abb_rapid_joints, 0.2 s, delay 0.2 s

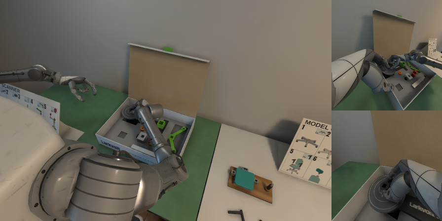R joints 31 13 -44 83 45 -38 48, 640 102 908, -20 74 -64, 97 23 -4, 14, tips 15 30 133, 18 72 135, 7 48 68, -11 46 60. L joints 11 78 -27 127 97 -31 29, 497 260 1077, -20 -70 -68, -96 28 0, 50, tips 13 -18 134, 25 -84 135, 7 -84 135, -11 -43 72. Torso joints 874. Base. Camera 19 -368 1678, 65 26 -72, 39 -92 2
T_ROB_R: MoveAbsJ [31.0,13.5,-44.5,82.8,45.0,-37.6,48.5], vmax, fine, tool0;
T_ROB_R: g_MoveTo 13.9;
T_ROB_R: Set_thumb [15.2,30.0,133.5];
T_ROB_R: Set_index [18.3,72.0,135.0];
T_ROB_R: Set_middle [6.9,48.3,68.0];
T_ROB_R: Set_ring [-10.9,46.4,59.7];
T_ROB_L: MoveAbsJ [11.3,78.0,-27.0,126.6,96.8,-30.9,29.5], vmax, fine, tool0;
T_ROB_L: g_MoveTo 49.7;
T_ROB_L: Set_thumb [13.2,-17.8,133.7];
T_ROB_L: Set_index [25.4,-83.5,135.3];
T_ROB_L: Set_middle [6.6,-83.9,135.4];
T_ROB_L: Set_ring [-10.7,-43.5,71.6];
Set_torso [873.8];
Set_base [0.0,0.0,0.0];

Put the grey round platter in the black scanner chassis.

T_ROB_R: MoveAbsJ [30.9,13.3,-44.9,81.4,45.8,-36.4,47.4], vmax, fine, tool0;
T_ROB_R: g_MoveTo 0.0;
T_ROB_R: Set_thumb [18.2,52.0,126.5];
T_ROB_R: Set_index [20.4,50.1,127.7];
T_ROB_L: MoveAbsJ [11.3,78.0,-27.1,126.5,96.8,-31.0,29.4], vmax, fine, tool0;
T_ROB_L: g_MoveTo 49.3;
T_ROB_L: Set_thumb [13.2,-17.8,133.6];
T_ROB_L: Set_index [25.7,-83.6,135.2];
T_ROB_L: Set_middle [6.6,-84.1,135.4];
T_ROB_L: Set_ring [-10.7,-43.8,71.6];
